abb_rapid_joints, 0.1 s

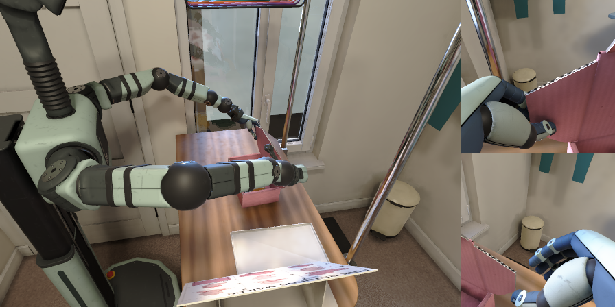R joints 114 40 44 77 12 -14 -16, 668 -201 1071, 6 62 -78, 99 -12 -1, 32, tips 12 16 104, 17 60 105, 3 61 105, -10 60 102. L joints 96 26 48 55 0 -16 -12, 719 138 999, 8 -68 -73, -99 -11 -1, 0, tips 13 -34 104, 17 -44 105, 4 -47 105, -10 -40 102. Torso joints 807. Base. Camera 246 -748 1661, 29 74 -60, 93 -36 1
T_ROB_R: MoveAbsJ [114.3,40.0,43.9,77.2,11.5,-13.7,-16.1], vmax, fine, tool0;
T_ROB_R: g_MoveTo 31.7;
T_ROB_R: Set_thumb [12.3,16.5,104.5];
T_ROB_R: Set_index [17.2,60.4,105.2];
T_ROB_R: Set_middle [3.4,61.3,105.1];
T_ROB_R: Set_ring [-10.5,60.2,102.1];
T_ROB_L: MoveAbsJ [95.5,25.9,47.9,55.0,0.3,-15.6,-12.0], vmax, fine, tool0;
T_ROB_L: g_MoveTo 0.0;
T_ROB_L: Set_thumb [13.0,-34.4,104.2];
T_ROB_L: Set_index [17.2,-44.5,104.9];
T_ROB_L: Set_middle [4.4,-46.7,105.4];
T_ROB_L: Set_ring [-10.4,-40.2,102.4];
Set_torso [807.4];
Set_base [0.0,0.0,0.0];

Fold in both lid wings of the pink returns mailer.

T_ROB_R: MoveAbsJ [103.4,34.8,46.9,64.2,4.9,-15.9,-13.6], vmax, fine, tool0;
T_ROB_R: g_MoveTo 25.6;
T_ROB_R: Set_thumb [12.3,20.5,104.5];
T_ROB_R: Set_index [17.2,58.3,105.2];
T_ROB_R: Set_middle [3.4,57.5,105.1];
T_ROB_R: Set_ring [-10.4,58.6,102.2];
T_ROB_L: MoveAbsJ [95.7,26.1,47.8,55.5,0.3,-15.3,-12.0], vmax, fine, tool0;
T_ROB_L: Set_thumb [18.0,-51.5,96.7];
T_ROB_L: Set_index [16.8,-38.3,102.6];
T_ROB_L: Set_middle [3.8,-38.6,101.7];
T_ROB_L: Set_ring [-10.4,-40.9,102.4];
Set_base [0.2,0.1,0.0];
